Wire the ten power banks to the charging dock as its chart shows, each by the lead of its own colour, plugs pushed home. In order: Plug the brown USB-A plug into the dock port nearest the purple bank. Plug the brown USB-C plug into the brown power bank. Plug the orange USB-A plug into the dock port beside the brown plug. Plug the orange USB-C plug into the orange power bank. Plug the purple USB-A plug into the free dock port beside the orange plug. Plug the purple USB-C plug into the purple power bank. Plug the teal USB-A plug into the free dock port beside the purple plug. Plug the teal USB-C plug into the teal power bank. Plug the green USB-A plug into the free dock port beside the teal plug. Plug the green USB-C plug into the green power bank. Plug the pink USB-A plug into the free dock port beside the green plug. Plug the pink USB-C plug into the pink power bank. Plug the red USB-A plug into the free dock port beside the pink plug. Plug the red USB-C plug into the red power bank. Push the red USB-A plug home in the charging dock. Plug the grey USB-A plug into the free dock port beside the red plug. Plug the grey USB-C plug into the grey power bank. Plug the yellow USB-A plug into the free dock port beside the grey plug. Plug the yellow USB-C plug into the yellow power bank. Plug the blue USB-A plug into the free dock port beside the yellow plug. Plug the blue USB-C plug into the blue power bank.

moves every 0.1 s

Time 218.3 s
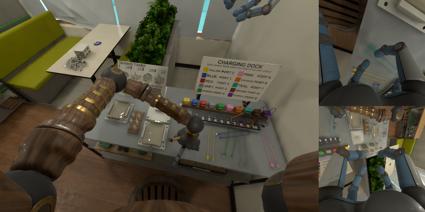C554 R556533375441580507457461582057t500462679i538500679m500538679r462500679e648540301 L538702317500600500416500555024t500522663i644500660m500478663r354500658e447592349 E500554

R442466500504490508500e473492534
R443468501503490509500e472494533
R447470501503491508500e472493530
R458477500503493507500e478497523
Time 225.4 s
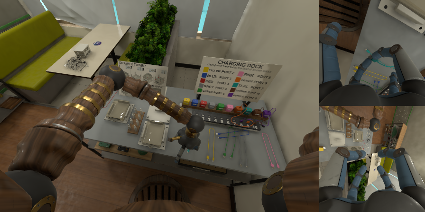C554 R528517376429571500450450571057t500462679i538500679m500538679r462500679e632535319 L537694315500600500416500555009t500513663i615500677m500485663r377500675e446588350 E500554

L499446499t500492494m500512491e497468506
L499445499t500491493m500514490e496469505
L500445499m500514489e496470504
L499445499e496470503
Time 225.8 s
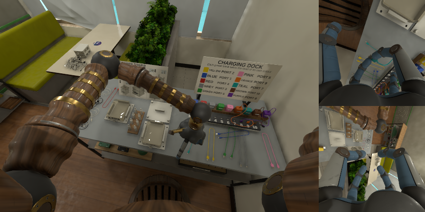C554 R528518376429571500450450571057t500462679i538500679m500538679r462500679e632535319 L537671315501600500416500555009t500513663i615500677m501485663r377500675e444574352 E500554

L499444499500500500500e492469503
L498441500500500498500e488470502
L497439501500500496500e481469501
L496438502499500494500e478470499
